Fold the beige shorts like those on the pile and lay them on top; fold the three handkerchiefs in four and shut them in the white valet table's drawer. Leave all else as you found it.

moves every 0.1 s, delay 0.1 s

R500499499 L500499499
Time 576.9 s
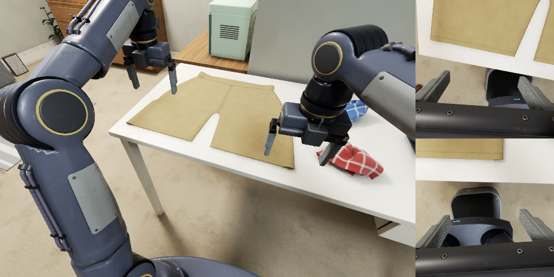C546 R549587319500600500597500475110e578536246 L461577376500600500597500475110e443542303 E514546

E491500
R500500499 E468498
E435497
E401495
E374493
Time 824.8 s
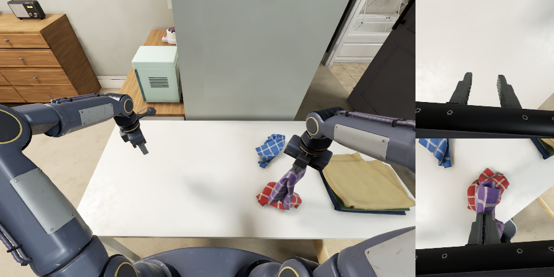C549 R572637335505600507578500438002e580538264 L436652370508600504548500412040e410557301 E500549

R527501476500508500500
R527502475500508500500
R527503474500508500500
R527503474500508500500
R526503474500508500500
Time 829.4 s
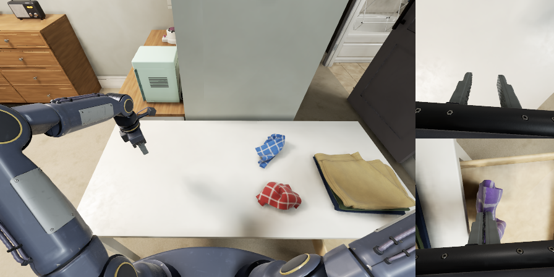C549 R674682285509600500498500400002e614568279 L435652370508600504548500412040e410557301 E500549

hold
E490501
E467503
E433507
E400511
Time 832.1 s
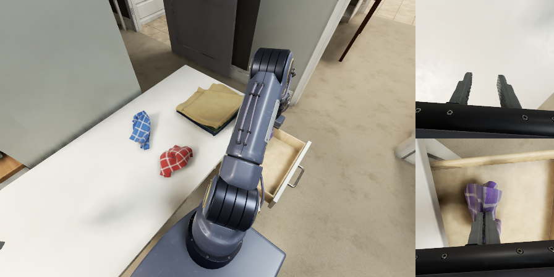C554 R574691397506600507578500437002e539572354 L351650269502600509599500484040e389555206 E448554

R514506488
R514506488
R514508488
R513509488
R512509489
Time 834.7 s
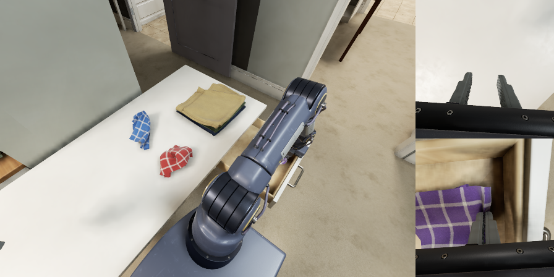C554 R602715374506600507578500437002e565590348 L351650269502600509599500484040e389556206 E448554

hold
R500499499
hold
R500499499500500500506
hold
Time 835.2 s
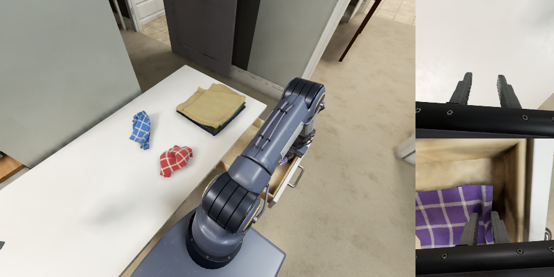C554 R602715374506600506578499437020e564590348 L351650269502600509599500484040e389556206 E448554

R499499500
hold
R499498500
R500493499
R500488499
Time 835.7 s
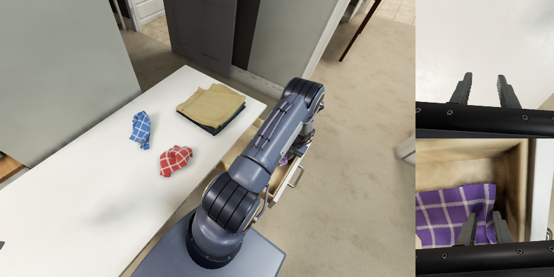C554 R602715374506600506578499437026e564590348 L351650269502600509599500484040e389556206 E448554

R500483499
R500479499
R500474499
R500471499501500500514
R500467499
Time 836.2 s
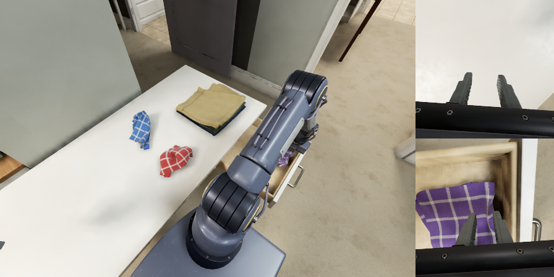C554 R602706374506600506578499437026e562583347 L351650269502600509599500484040e388556206 E448554

R500465498500500500534
R497462497
R492461495499500501540
R484462494498496502533
R478465494497493503528
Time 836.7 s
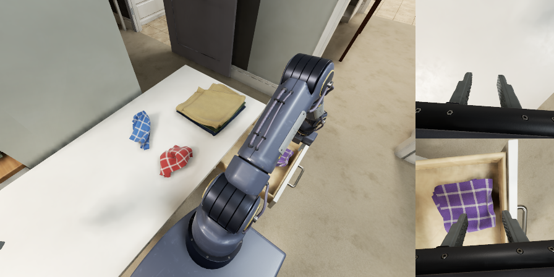C554 R600687374506600506578499437062e556568342 L351650269502600509599500484040e389556206 E448554

R474468494496492503500
R470472494495492504500
R468477494496493503500
R470482495498494501500
R481489497499496500500
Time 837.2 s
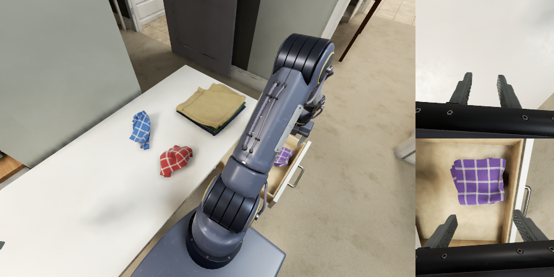C554 R586672371500600500585500448090e546555336 L351650269502600509599500484040e389556206 E448554

hold
hold
hold
hold
hold
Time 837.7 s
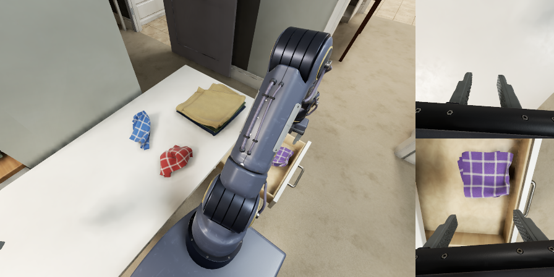C554 R581669371500600499587499451090e543552335 L351650269502600509599500484040e389555206 E448554

R505507499501501500488
R510514500501502500476e511510505
R512517499500503500500
R511517499500503500465
R509517498500503500500
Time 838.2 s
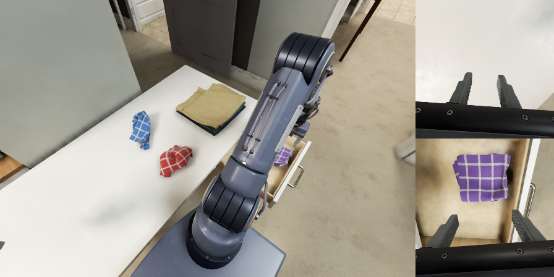C554 R584674371500600499586500449086e547556337 L351650269502600509599500484040e389556206 E448554

R509516498501503500471
R509517497501503500500
R508517497500503500488
R507517497500503500500
R507517497501503500488
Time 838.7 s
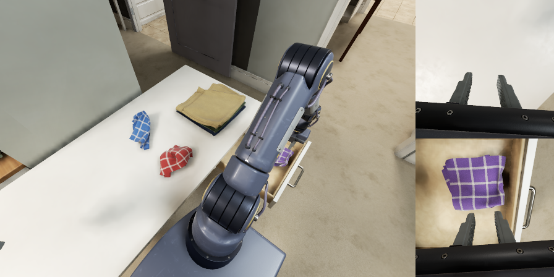C554 R589683370500600500583500444031e552563341 L351650269502600509599500484040e389556206 E448554

R506517496501503500500
R506517496500503500490
R506517496500503500500
R506517496501503500493
R505517496501503500500
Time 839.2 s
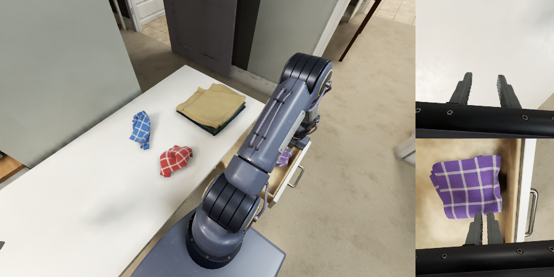C554 R592694369500600500579500439000e556570343 L351650269502600509599500484040e389556206 E448554

R504517495
R503517495
R503517493
R501517492
R501517491
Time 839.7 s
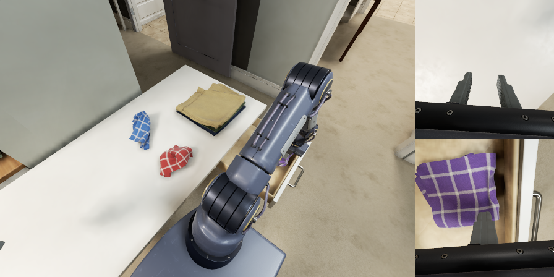C554 R594704366500600500578501437000e560577345 L351650269502600509599500484040e389556206 E448554

R501517491
R502518491
R501517492
R501516492
R501509494
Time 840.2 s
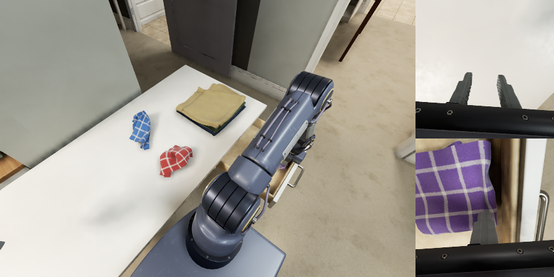C554 R594713362499600500578501437000e565584345 L351650269502600509599500484040e389556206 E448554

hold
R500499499
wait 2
R500501499
R500504498
R501505497500501500500
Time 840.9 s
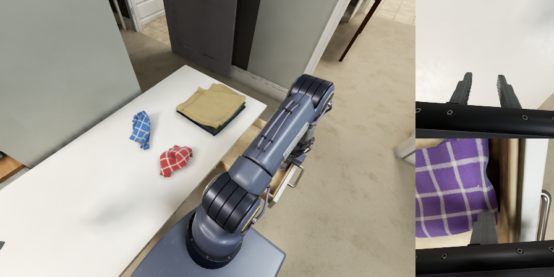C554 R595715361500600501578501437000e566586345 L351650269502600509599500484040e389556206 E448554

R501505497
R501505497
R500505498
R500505498
R500505497
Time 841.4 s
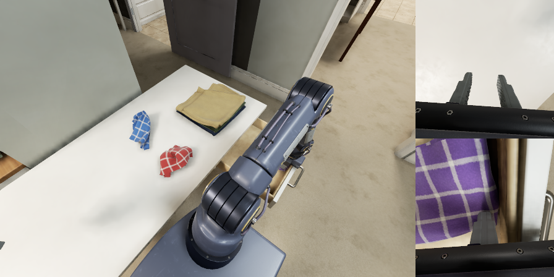C554 R595718361500600500577501437000e567588345 L351650269502600509599500484040e389556206 E448554

R500499499
hold
hold
hold
hold
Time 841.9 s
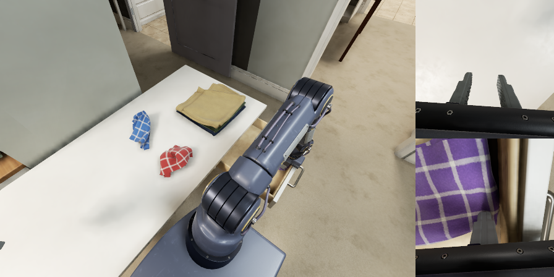C554 R595718360500600500577500437000e567588345 L351650269502600509599500484040e389556206 E448554

hold
R500488499500500499500
R500477499499500499510
R500471499500500500507
R500472499500500500520
R500473500
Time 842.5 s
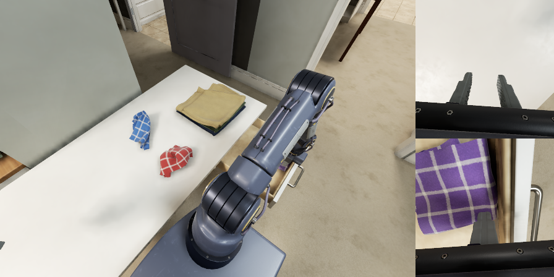C554 R595709360500600500577500437000e564582344 L351650269502600509599500484040e389556206 E448554

R498474502500500500531
R496472503
R494473504500500500540
R493473505500500500534
R492475505500499500532
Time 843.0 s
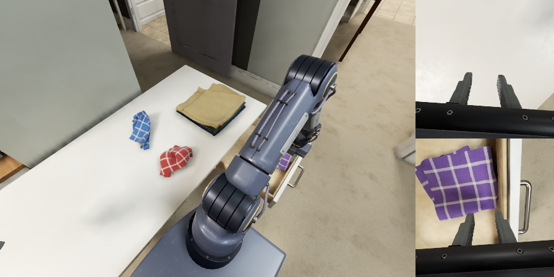C554 R593696362501600500577499437033e558570342 L351650269502600509599500484040e389556206 E448554

R492475504500498500500
R491476504500497501512
R489477504499495501500
R487477504499494500508
R485478503500494500500
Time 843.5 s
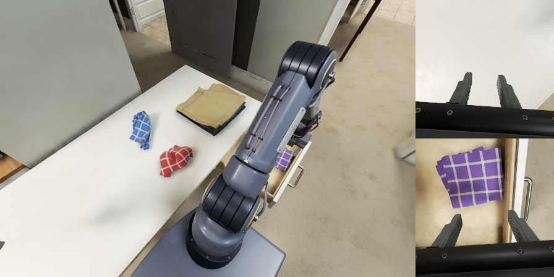C554 R587682365501600499581499441080e551561339 L351650269502600509599500484040e389556206 E448554

R484478502500493500509
R483479503500493500500
R483481503500494500500
R488488501
R496495499500499501500
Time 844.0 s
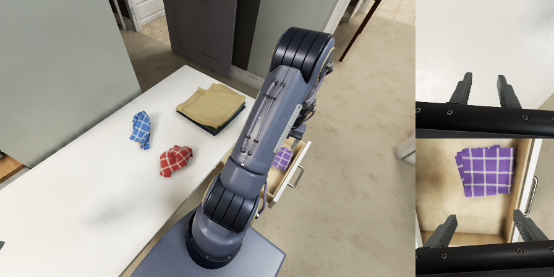C554 R579672367501600500587499451091e544552334 L351650269502600509599500484040e389556206 E448554

R500499499
hold
hold
hold
E509498
E533493
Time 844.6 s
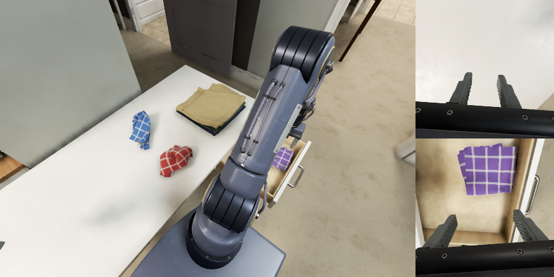C554 R578672367500600500587499451091e544551334 L351650269502600509599500484040e389555206 E448554

E563486
E586481
E590480
E570484
hold
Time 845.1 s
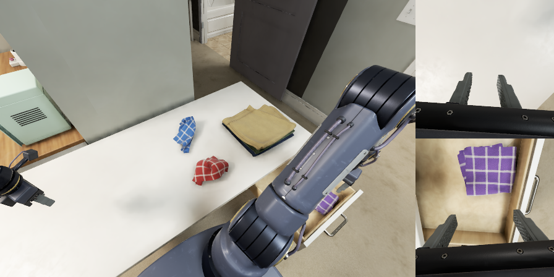C550 R615673336500600499568499427091e572553314 L369652311505600508589500454040e386557240 E466551

hold
hold
hold
hold
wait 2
R487492505500493500494 L520500502501502499500
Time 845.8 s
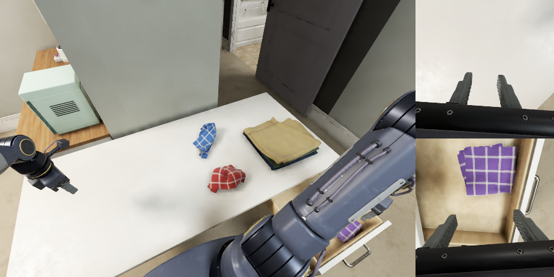C548 R629673318500600499557499418091e583553303 L381652328506600507582500442040e388557256 E474549

R474485511500487500488 L541500506502504498500
R468482514500484500500 L550500507503504498500
R468483513500485500485 L548501506502504499500
R469484512500485500500 L547501506502504498500
R469485512500485500495 L546502506502504498500
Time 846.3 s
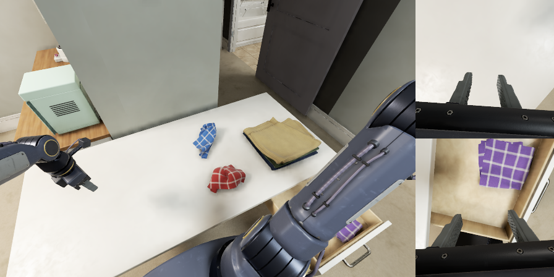C548 R617667324501600499573499432073e575547300 L400653331508599510578500438040e392555258 E474549

R469487513500484501500 L545502506503504498500
R469488514500484501494 L544502506503505498500
R469491513500485500500 L543502505502505498500
R468494513501485500496 L542502505502504498500
R469496513501484501500 L540503504502503498500
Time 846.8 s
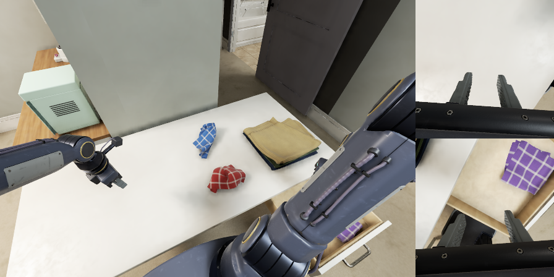C548 R601661331501600499589499455062e567541295 L424654335512598513573500432040e398554264 E474549

R469498513502483501500 L539502504502503498500
R469499513502484500500 L538503504502502498500
R469499513502484500495 L537504504502502498500
R469500514503483501500 L537504504502502498500
R470500513503483501500 L536504504
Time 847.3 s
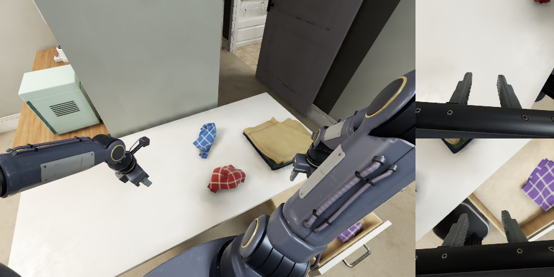C548 R584660339500600502599500484053e565539293 L445656338516597516570500428040e405554272 E474549

R469500513503483501500 L536504504501501499500e514504517
R469500513502484501495 L534505503502502498500
R468500513502483501500 L534505503502502498500
R469500513503483500497 L533506503502502499500
R470501513503483500500 L533506503501501499500
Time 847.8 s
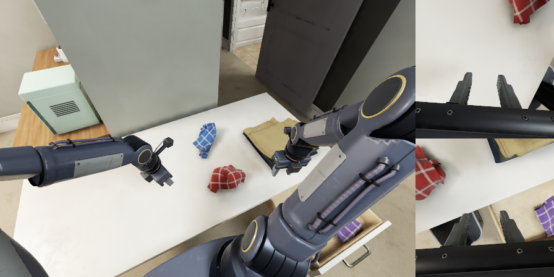C548 R568660346497600506599502515048e564540295 L464659340519597517567500426040e413556281 E474549

R469502513503483501500 L532506502501501498500
R469502513503484501500 L530506502502502498500
R468502513503483501495 L529507502502502498500
R469502512503483500500 L528507502
R472502512503484500500 L526507502501501499500
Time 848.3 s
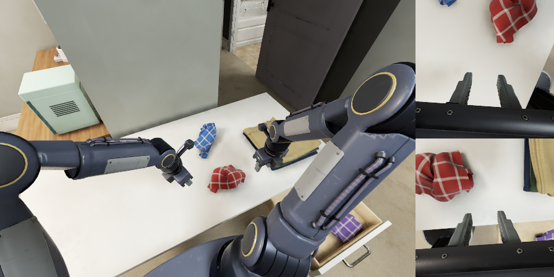C548 R552662354494599510590501545040e564542301 L481663342522596519565500424040e423558288 E474549

R481501507502490501500 L517504500501501499500
hold
R499499498500500500500
hold
hold
